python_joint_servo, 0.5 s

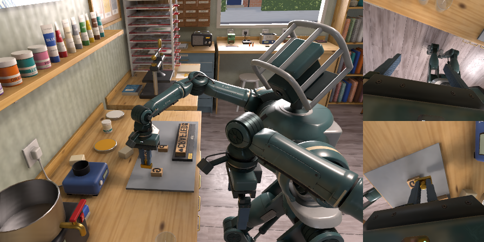R joints 109 13 -112 67 -66 81 151, 556 -66 91, 1 1 -100, 98 -21 1, 15. L joints 4 114 30 125 -50 101 -135, 276 312 242, 0 0 -100, 0 -100 0, 110. Torso joints 331. Base. Camera 398 768 721, 1 -88 -48, -100 0 -2
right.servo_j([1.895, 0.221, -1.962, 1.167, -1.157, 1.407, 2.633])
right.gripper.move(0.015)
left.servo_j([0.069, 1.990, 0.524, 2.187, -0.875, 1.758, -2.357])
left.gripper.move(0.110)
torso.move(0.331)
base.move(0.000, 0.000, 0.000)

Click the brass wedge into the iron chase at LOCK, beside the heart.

right.servo_j([2.042, 0.652, -2.011, 1.807, -1.235, 1.352, 2.730])
right.gripper.move(0.000)
